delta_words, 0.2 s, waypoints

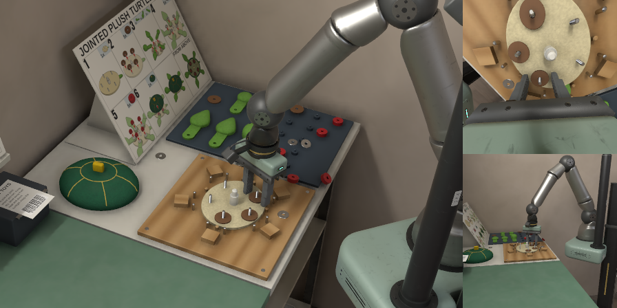R 125 1084 1277, 0 100 0, -69 0 73, 43. Base. Camera 1104, 4 61 79, 100 -6 0

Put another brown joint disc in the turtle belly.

R left 1 up 19 away 1 tipaway 0 open 5 B500500500
